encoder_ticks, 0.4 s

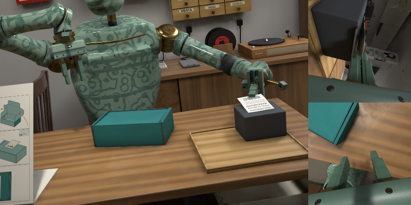R joints 152 53 -113 116 -99 102 16, 482 -236 1042, 20 4 -98, 18 -98 0, 40. L joints 67 43 -44 72 -63 32 16, 760 256 937, 76 -64 -9, 7 -6 100, 0. Torso joints 195. Base. Camera 1805 -391 1300, -92 29 -28, 33 93 -13
3781,2650,759,3366,917,3207,2234,40,2810,2542,1546,2862,1326,2410,2236,0,195,0,0,2048

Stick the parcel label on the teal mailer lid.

3779,2649,759,3365,917,3206,2233,40,2854,2636,1508,2967,1300,2390,2368,0,195,0,0,2048
